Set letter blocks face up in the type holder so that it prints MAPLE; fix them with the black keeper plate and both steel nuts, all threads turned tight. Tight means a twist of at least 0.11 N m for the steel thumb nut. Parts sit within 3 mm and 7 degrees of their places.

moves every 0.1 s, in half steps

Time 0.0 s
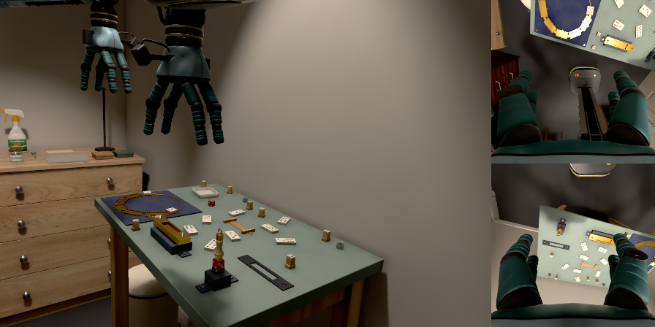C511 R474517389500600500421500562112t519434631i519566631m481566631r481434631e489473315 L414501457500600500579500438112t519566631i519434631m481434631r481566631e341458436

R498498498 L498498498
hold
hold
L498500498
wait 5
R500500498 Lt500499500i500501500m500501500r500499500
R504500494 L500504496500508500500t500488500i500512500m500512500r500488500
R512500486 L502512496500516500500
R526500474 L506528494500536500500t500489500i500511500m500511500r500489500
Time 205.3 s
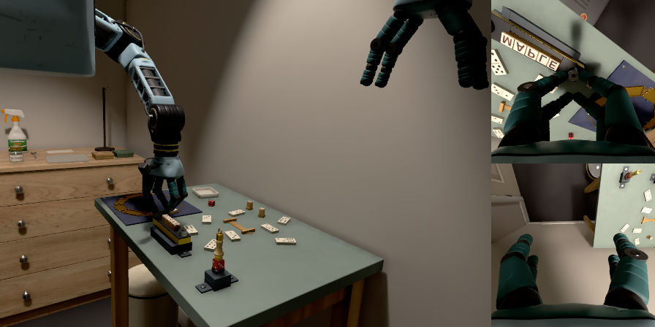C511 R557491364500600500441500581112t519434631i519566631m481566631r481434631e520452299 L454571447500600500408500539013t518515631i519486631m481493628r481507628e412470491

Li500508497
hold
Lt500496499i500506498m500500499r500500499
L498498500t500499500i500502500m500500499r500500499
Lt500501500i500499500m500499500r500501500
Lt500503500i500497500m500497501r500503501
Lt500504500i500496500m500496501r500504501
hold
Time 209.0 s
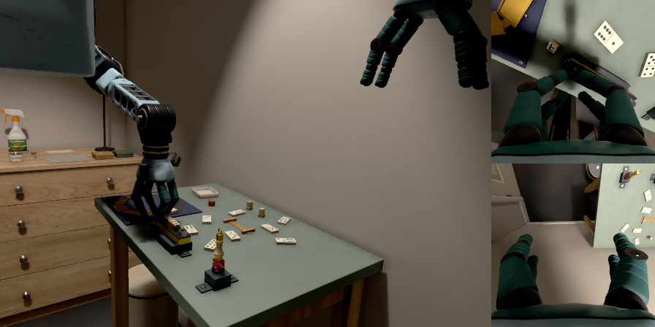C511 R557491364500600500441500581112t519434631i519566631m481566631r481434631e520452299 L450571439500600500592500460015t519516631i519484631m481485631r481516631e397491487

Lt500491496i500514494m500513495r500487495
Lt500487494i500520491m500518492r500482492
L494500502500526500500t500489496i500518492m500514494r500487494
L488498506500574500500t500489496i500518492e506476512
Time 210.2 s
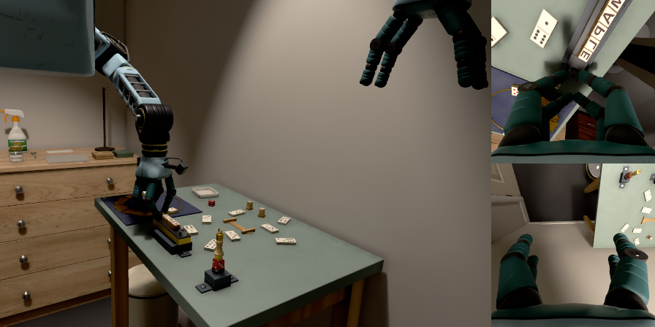C511 R556491364500600500441500581112t519434631i519566631m481566631r481434631e520452299 L448572445500600500447500415013t519514631i519485631m481493628r481508628e400479492

L518498520500668502500t500497499i500505498m500496501r500504501
L522498514500668502500
L524500508500668500500t500497499e544474496
L524500502500668500500t500495498i500506498m500501500r500499500e542480494
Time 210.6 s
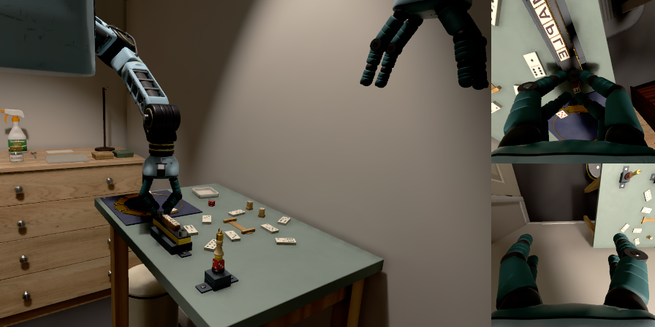C511 R557491364500600500441500581112t519434631i519566631m481566631r481434631e520452299 L452572447500600500401500489013t519515631i519485631m481490629r481511629e406474492

L520500500500642500500t500493498i500509497m500504499r500496499
L512498498500594500500t500491497i500512496m500507498r500493498
hold
L502500500t500493497i500510496m500502499r500498499
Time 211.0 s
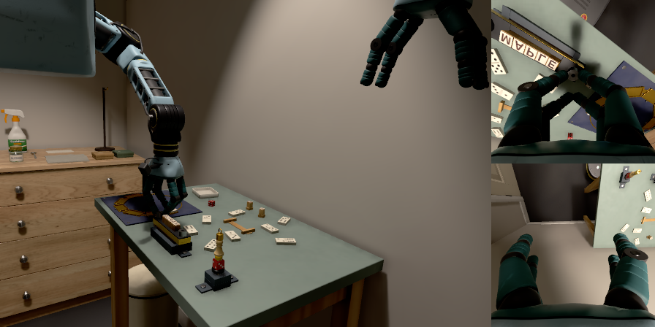C511 R557491364500600500441500581112t519434631i519566631m481566631r481434631e520452299 L454572447500600500407500538012t519514631i519486631m481494628r481507628e410472491

Lt500495498i500508497m500499500r500501500
Lt500497499i500506498m500497501r500503501
Li500505498m500496501r500504501
L498498500t500498499i500502499m500499500r500501500
Lt500499500i500501500m500502500r500498500
Lt500502500i500498500m500500499r500500499
L498498500t500504500i500496500m500497500r500503500
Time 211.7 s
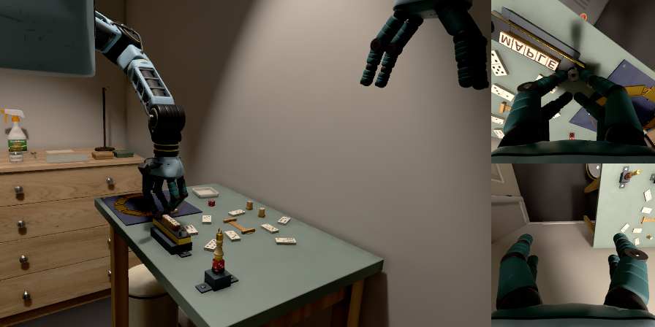C511 R557491364500600500441500581112t519434631i519566631m481566631r481434631e520452299 L454571447500600500408500540015t519516631i519484631m481492629r481509629e410472491

hold
Lm500495501r500504501
Lm500494501r500505501
Li500499500m500494502r500506502
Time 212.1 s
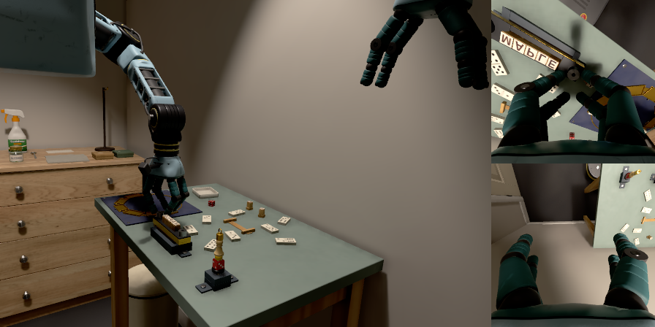C511 R557491364500600500441500581112t519434631i519566631m481566631r481434631e520452299 L454571447500600500408500540022t519519631i519481631m481487629r481513629e410471491

L494492500500474500500m500494502
L486482502500428500500r500504501
L478478502500384500500
L472484500502356500500
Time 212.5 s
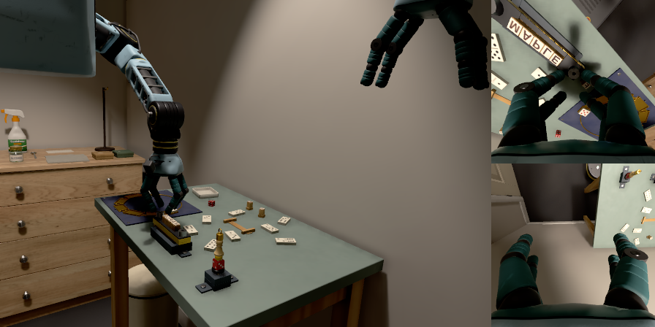C511 R557491364500600500441500581112t519434631i519566631m481566631r481434631e520452299 L453569447500600500401500513022t519519631i519481631m481482631r481518631e407472492

L474490496502344500500t499500500m500499500
L474496490500340500500
L478498484500338498500
L480500480500338498500
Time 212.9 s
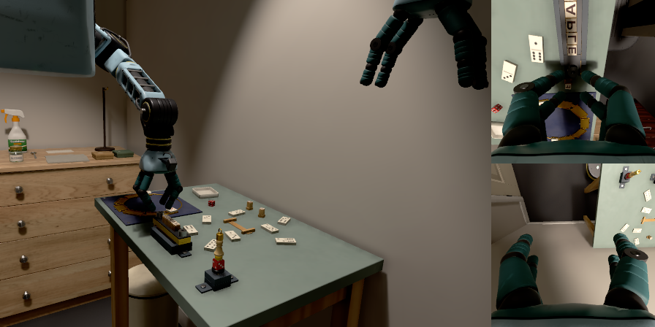C511 R557491364500600500441500581112t519434631i519566631m481566631r481434631e520452299 L449568447499600500417500443023t518519631i519480631m481481631r481519631e400477493

L486500478502338500500e480532494
L490500476500338500500e486534490
L496500476500338500500e492534488
L502500476500338498500
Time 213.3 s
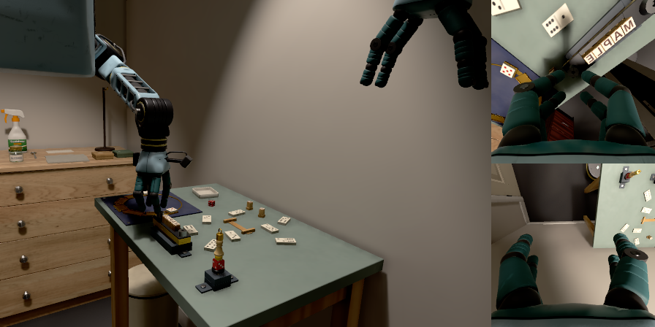C511 R557491364500600500441500581112t519434631i519566631m481566631r481434631e520452299 L448568443500600500490500401023t518519631i519480631m481481631r481519631e397482491

L508500476500336498500
L512500478500336500500
L512506482500356500500
L510518488500392500500
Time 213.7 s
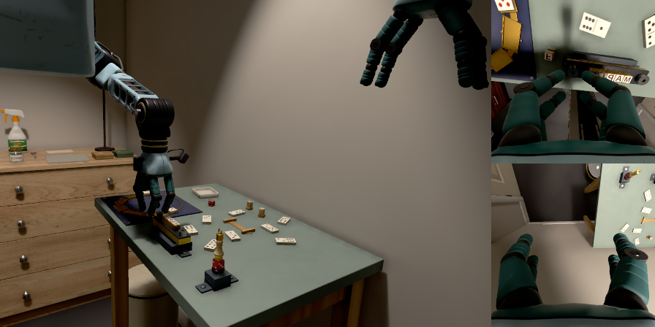C511 R557491364500600500441500581112t519434631i519566631m481566631r481434631e520452299 L449568439500600500576500435023t518519631i519480631m481481631r481519631e396489489

L506522494502432500500
L502518496
hold
L498504498500496498500
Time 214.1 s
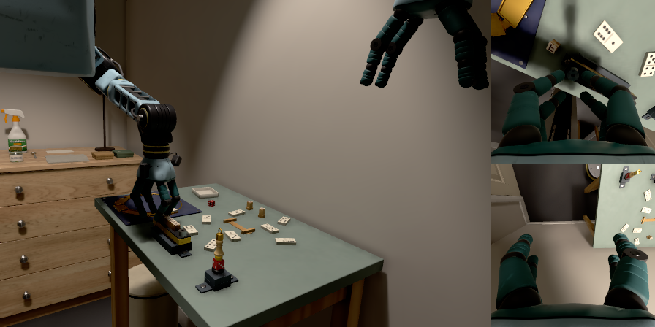C511 R557491364500600500441500581112t519434631i519566631m481566631r481434631e520452299 L450571439499600500591501459023t518519631i519480631m481481631r481519631e397492487

hold
hold
hold
Lt500495500i500505500m500505500r500496500
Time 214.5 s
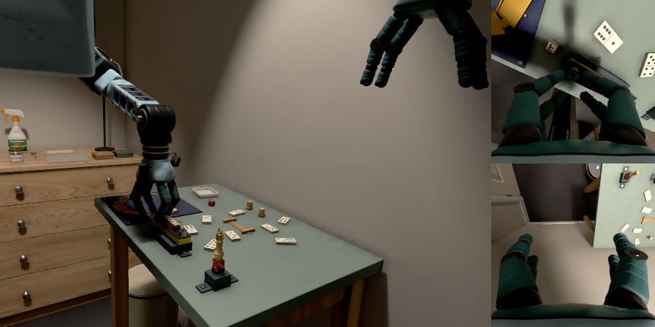C511 R557491364500600500441500581112t519434631i519566631m481566631r481434631e520452299 L450572439500600500592500460022t518519631i519480631m481481631r481519631e396492487

hold
hold
Lt500498499i500504499m500503499r500497499
Lt500492497i500512495m500511496r500490496
